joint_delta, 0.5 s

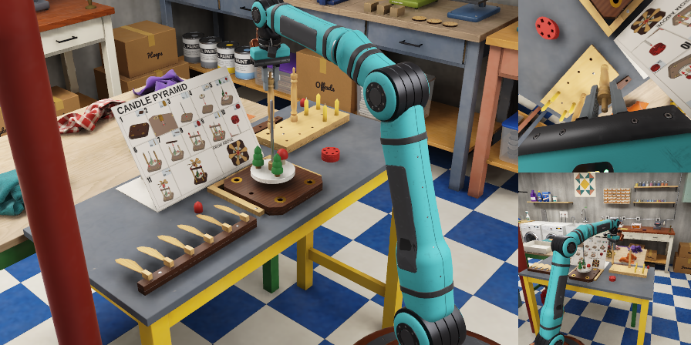R joints 16 13 74 0 92 14, 766 -202 206, 0 0 -100, 50 87 0, 20. Base. Camera -463 1129 904, 61 -63 -48, -73 -68 -3

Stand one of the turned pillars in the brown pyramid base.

R466372630500499534480 B500500500
